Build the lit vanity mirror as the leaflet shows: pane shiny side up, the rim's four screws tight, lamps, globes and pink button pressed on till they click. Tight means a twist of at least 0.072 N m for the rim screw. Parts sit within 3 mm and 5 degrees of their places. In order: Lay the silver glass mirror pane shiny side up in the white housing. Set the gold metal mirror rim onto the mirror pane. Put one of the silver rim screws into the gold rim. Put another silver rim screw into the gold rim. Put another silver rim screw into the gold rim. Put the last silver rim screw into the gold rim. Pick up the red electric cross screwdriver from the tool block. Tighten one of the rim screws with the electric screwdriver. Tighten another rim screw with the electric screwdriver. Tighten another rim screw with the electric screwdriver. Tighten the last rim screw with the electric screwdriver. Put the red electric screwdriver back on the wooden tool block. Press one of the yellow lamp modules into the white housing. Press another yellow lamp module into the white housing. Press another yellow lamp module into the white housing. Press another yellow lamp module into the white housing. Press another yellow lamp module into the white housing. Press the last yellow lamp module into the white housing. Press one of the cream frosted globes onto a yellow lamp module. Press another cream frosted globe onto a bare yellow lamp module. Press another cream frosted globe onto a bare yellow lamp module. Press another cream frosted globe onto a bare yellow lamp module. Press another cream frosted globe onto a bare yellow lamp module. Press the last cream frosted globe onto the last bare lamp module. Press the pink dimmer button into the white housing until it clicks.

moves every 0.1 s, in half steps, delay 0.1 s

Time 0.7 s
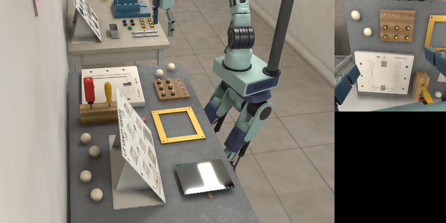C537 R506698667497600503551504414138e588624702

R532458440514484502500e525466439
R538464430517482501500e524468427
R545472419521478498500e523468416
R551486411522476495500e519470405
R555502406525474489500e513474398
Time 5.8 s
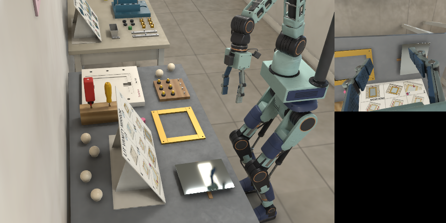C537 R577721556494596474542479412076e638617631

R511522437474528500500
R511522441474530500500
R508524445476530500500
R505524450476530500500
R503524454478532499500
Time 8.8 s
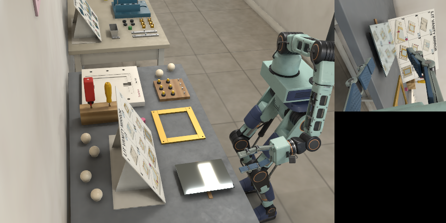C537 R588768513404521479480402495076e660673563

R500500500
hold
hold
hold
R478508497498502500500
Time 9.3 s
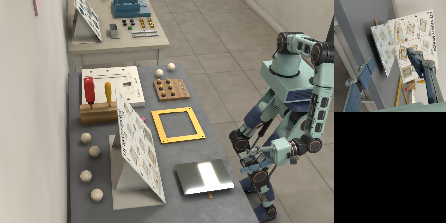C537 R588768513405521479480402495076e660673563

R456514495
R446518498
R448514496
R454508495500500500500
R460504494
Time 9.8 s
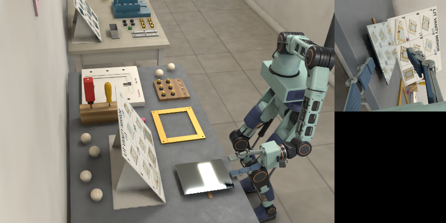C537 R576772511404521480480402496076e654678562

R467500493e490506499
R470500496
R482498497
R494500499
hold
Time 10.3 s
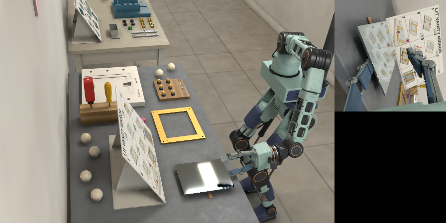C537 R570772510404521480480402496076e651679562

R500500500500500500460
R500500500500500500460
R500500500500500500460
R500500500500500500460
R500498500500500500460
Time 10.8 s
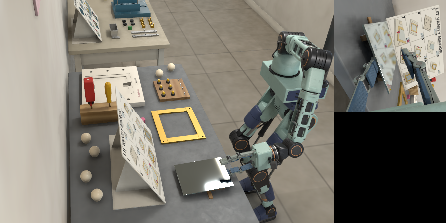C537 R570772510404521480479402496041e651679562

R500498500500500500460
hold
hold
hold
hold
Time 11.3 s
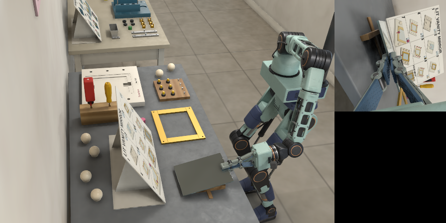C537 R570772510404521480479402496003e651678562

hold
hold
R500482500
R500464500
R500452500
R500450502
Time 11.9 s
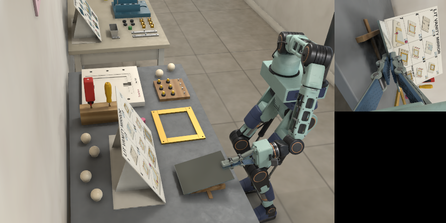C537 R570766510405522480478403496003e651672563

R499442506
R496434514
R489422533
R482416554
R476412565
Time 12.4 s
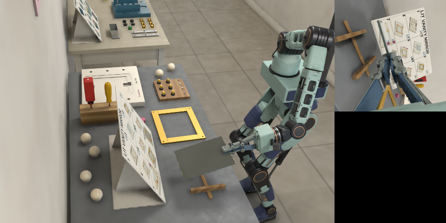C537 R568747517405522479478403496003e651655572

R476414565
R478412563
R480412566e506430566
R478412567500504502500
R478412565
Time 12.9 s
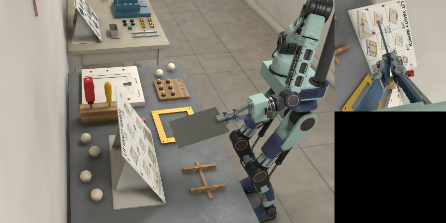C537 R561724535405523480478403496003e650633591

R478412563
R478412563
R478412565
R478412563
R479414562
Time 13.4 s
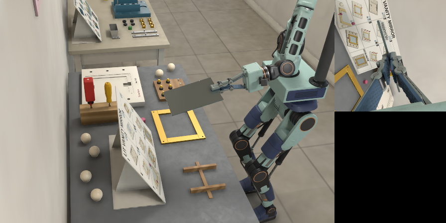C537 R555700552405523480477403496003e650618618

R482426556
R488462541
R492494525
R497508510
hold
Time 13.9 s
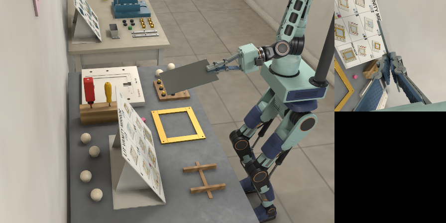C537 R552692562405523481478403496003e651615630

hold
R500496500499500504500
R500498500
hold
hold
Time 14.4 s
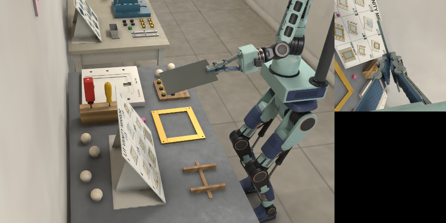C537 R552692562404522481478402496003e651615630

hold
Re491500503
hold
Re489500504
hold
hold
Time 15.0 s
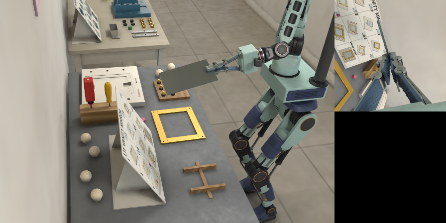C537 R552692562404522481478402496003e649615631

hold
hold
B502499500
B508498500
B520495500
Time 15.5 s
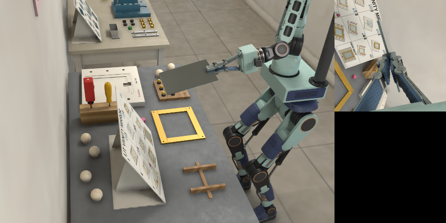C537 R551692562404522481478402496003e647615631

B533491500
B545487500
B553485499
R498498500 B558484499
B559484499
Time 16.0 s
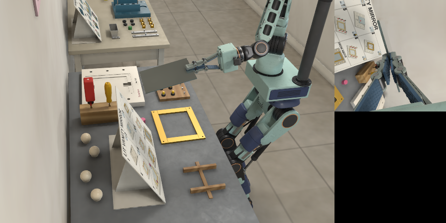C537 R525692564404522481478402496003e622615632

B558485500
B553486500
B546487500
B535490499
R506496501499500504500 B524493499
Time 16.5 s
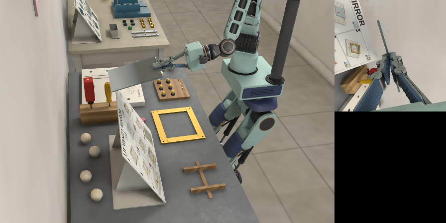C537 R497692566404522481478403496003e594615634

B511497500
hold
hold
hold
hold
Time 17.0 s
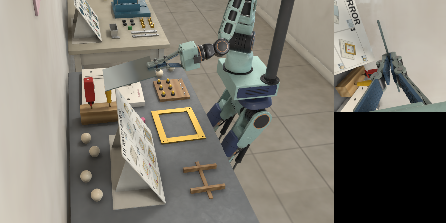C537 R495692566404522481479402496003e591615634

hold
hold
R485498518
R466496537
R447492561
R435492573
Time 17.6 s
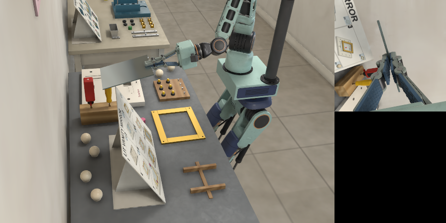C537 R489692571404522480479402496003e591614637

R428490580
R428492580
R427492582
R427492584
R429498585
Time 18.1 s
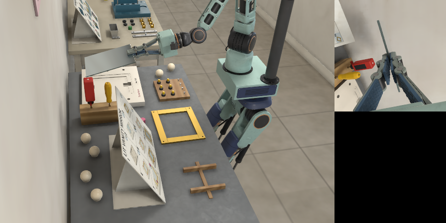C537 R469690592405522480478402496003e588614643

R437508586502504502500
R449524588
R460540591
R477560588
R490570581
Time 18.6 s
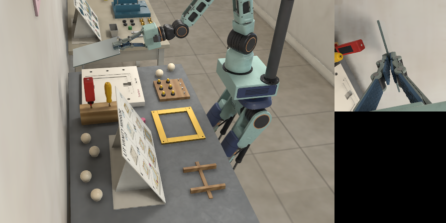C537 R455697615404522481479402496003e578616640

R501578575
R505580574500504500500
R508580572500504498500e424534481
R508580570e417542486
R508580570e410552495
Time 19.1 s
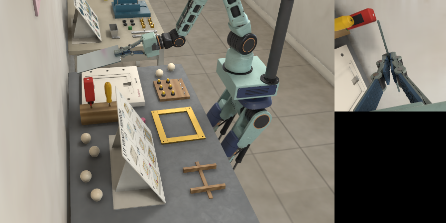C537 R456718636404523482478403496003e557625636

R507582574e405562502
R508580572502502500500e405568510
R507580574e408576521
R508580572e415582528
R508580570e422586535
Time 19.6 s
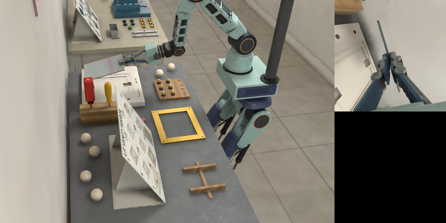C537 R457741655404523482477403496003e532644640

R507578566e431586540
R505574559500502500500e444582540
R505560537e460566526
R504542515e476546513
R502522502
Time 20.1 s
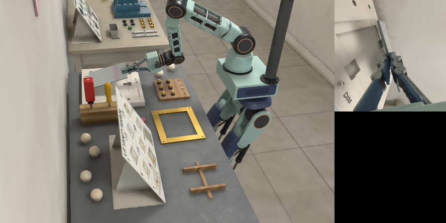C537 R459760669404524482477403496003e518664648

R500504502
hold
R502498500
hold
R500498500499500504500
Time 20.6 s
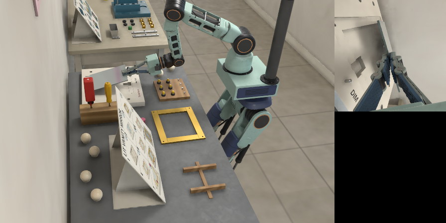C537 R459762670404524483476403496003e518664648

hold
hold
hold
hold
R502508500506498503500
R504516501509496505500
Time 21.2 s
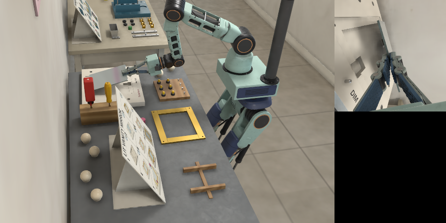C537 R459763670404523483477403494003e517665648

R504520501
R502518500
R502514498
R501506494
R501506496496500501500
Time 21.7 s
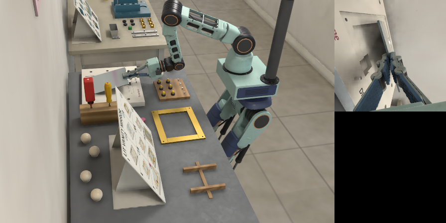C537 R459767669404522482479403491003e515671649

R500508498492500501500
R496506499492500501500
R494504497496500497514
R496500499500500498510
hold
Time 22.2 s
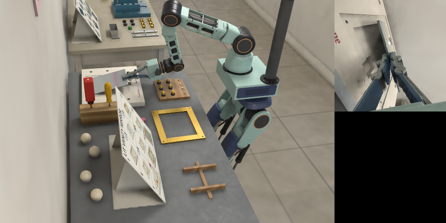C537 R459768669404523483477403496011e515671650

hold
R498500500500500500512
R498500500501500492500
R500500500502500484500e513466480
R500500500503500478500
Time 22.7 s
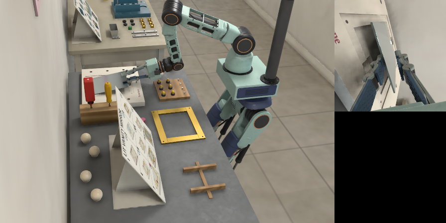C537 R458769669406529483472404495028e516668648

R500500500503500476517
R500498502505500482500
R500498502504500486500
R498500500502500484500
R496500499503500478500
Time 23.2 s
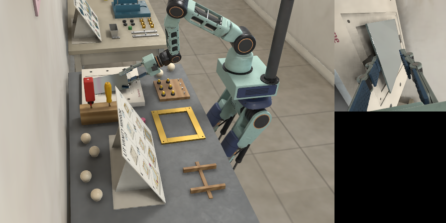C537 R458769669412545484456411492046e522657644

R492498497504500472500
R492498499505500468500
R494498501505500479500e532456513
Re522470544
Re517476561
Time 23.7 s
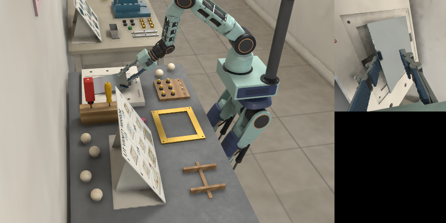C537 R457769669423562486439421489046e530646647

Re517478565
R500498500500500500500e517482563
Re517486563
Re517490561
Re519494561
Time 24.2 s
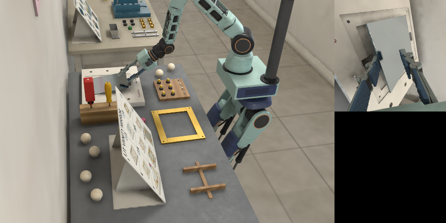C537 R457769669422562486440421489046e534642664

Re520496559
Re520498559
R496500499501500492519e520492541
R490502499503500478500
R486500496504498474500
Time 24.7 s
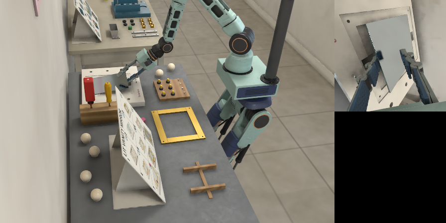C537 R456769669427567487434426488057e539640675

R490500499503498478500
R496500501503500482500
R496500501502500486500
R496506499502500484500
R496514499505500477500
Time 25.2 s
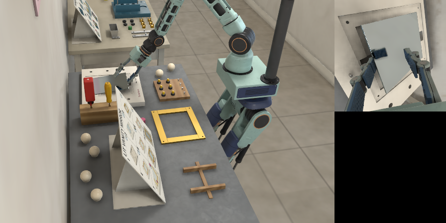C537 R454770668441580489422440486065e541639677

R496516499506500471500
R498516502506500471500
R500516502504500470500
R500514500505500468500
R502510500504500472500e481532519
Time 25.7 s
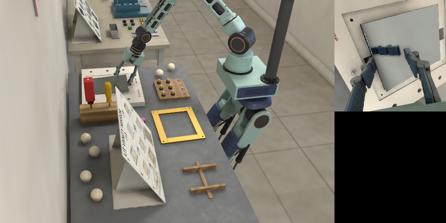C537 R454774669467594494408466483065e538646686

R502506498503500482500e484524510
R502504500501500490500
hold
hold
hold
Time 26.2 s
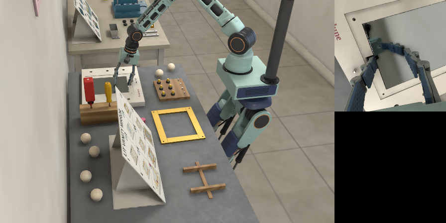C537 R454775669476597495405475483065e536650688

hold
hold
R502500498
hold
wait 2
R506486501
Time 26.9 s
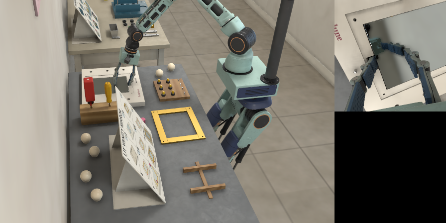C537 R454775668475597495405475483064e536649688

R508472501
R508460503
R506460501
R500458500
R500462500500500498500
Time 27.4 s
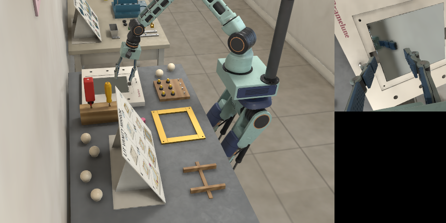C537 R456766669475597495405475483065e541644687

R498476500
hold
hold
hold
hold
R511500481500500498489e503496496
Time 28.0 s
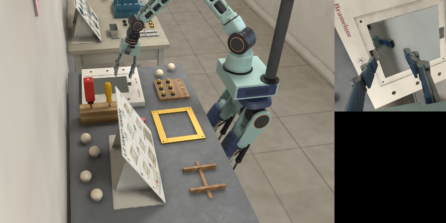C537 R456763669476597495405476483065e542642687

R524502459
R536502436503498496500
R544504422503498494500
R549506412501498492500
R552506411501498490500e496486457
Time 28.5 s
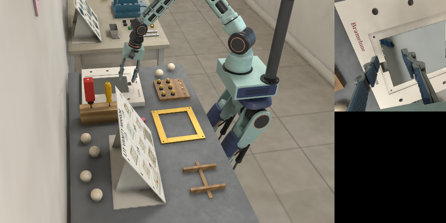C537 R465763654479598497404479481054e543637677

R552504411501500490500e496488459
R550504410501500492500
R550504410501498492500
R552506409501498492500
R551506411501498492500
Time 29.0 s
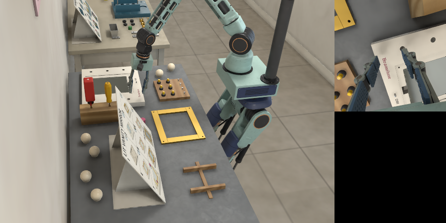C537 R479764630487599498403487480054e542634663

R552506409499498492500e492502458
R550506408499498492500e489506462
R552506411501498490500e490506456
R552504411501498490500e491506452
R550504408501498492500e491508452
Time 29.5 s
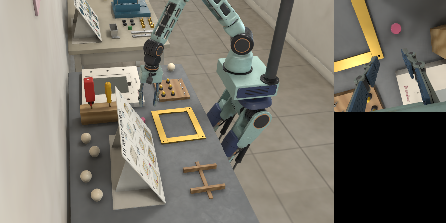C537 R493766606494600500403494478054e540635651

R547508416501498492500e488512456
R543512425e486516460
R527522451499500496500e486516470
R514528476e485516480
R503520494
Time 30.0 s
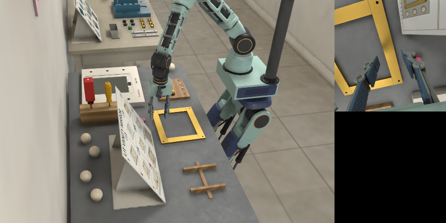C537 R504770587500600501403500477054e537639641

hold
hold
hold
hold
R500518500
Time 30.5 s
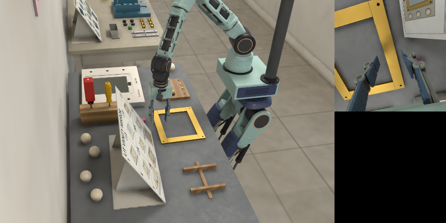C537 R504771587500600500403500477054e536639641

R500534498
R500538498
R500530500
R500518502
R500506500
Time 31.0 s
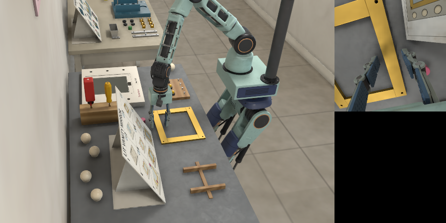C537 R504779587500600500403500478054e533643638

hold
R500498500500502500460
R500500500500502500460
R500500500500500500460
R500500500500500500460
R500500500500500500466
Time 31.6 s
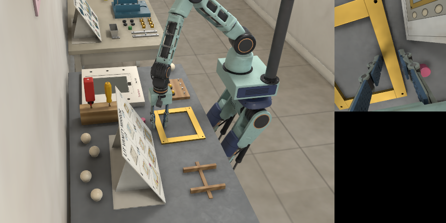C537 R504779587500600500402500478030e533643637

hold
hold
hold
R500482500
R500464500500498500500
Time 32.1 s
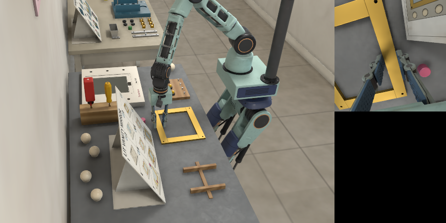C537 R504779587500600500402500478029e534642638

R500448500500490498500
R500444502500480498500e513484532
R486446512500472498500
R474454525500466498500
R458472538500464498500
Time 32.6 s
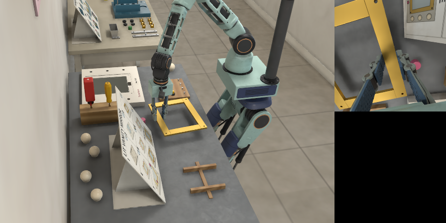C537 R502766589499600500408499461029e538637646

R446490551500464498500
R439498556500464498500
R437498557500462498500
R441498556500464498500e475528547
R441496556502464500500e477530545
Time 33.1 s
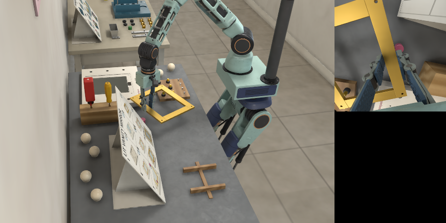C537 R487764602500600499428499431029e532643659

R439496558502464500500
R439496556502464498500
R439496556502464498500
R439498556502464500500
R439498556502464500500
